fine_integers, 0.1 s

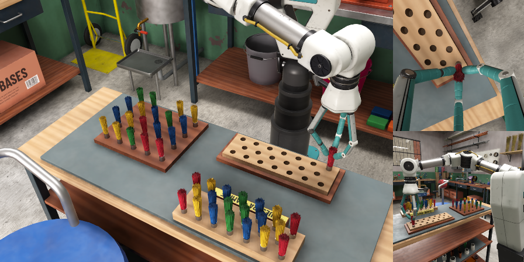R 488 235 948, 0 2 -100, -43 90 2, 13, tips 0 -12 198, 12 7 198, -12 7 198. Base. Camera 1303 336 1659, -66 -40 -63, -47 88 -6
48787,23518,94758,-6980,30625,343,1313,0,-1187,19817,1154,679,19785,-1173,695,19795,0,0,0

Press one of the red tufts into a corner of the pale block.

48718,23494,93798,-7022,30660,288,1288,0,815,19118,-1343,-814,18700,1327,-800,18711,-9,2,0
